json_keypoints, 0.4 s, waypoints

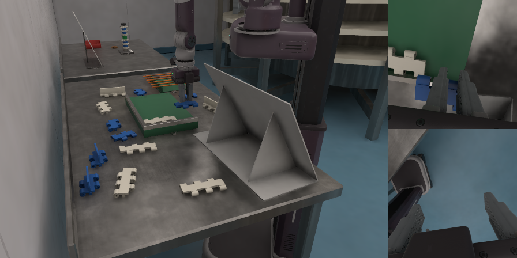R 185 -525 376, 0 0 -100, 0 -100 0, 94. L 308 59 103, 0 1 -100, -83 -56 0, 18. Base. Camera 41 1126 520, 19 -88 -44, -98 -22 0
{"right": {"points": [185.3, -525.0, 496.2, 185.1, -467.8, 376.3, 185.1, -581.8, 376.1]}, "left": {"points": [308.7, 57.8, 222.9, 292.9, 47.9, 102.9, 323.9, 69.1, 103.0]}, "base": [0.0, 0.0, 0.000]}

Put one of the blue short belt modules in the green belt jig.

{"right": {"points": [184.9, -525.5, 496.0, 184.7, -468.3, 376.1, 184.7, -582.3, 375.9]}, "left": {"points": [317.5, 42.4, 183.4, 308.9, 37.6, 63.4, 325.4, 48.9, 63.5]}}
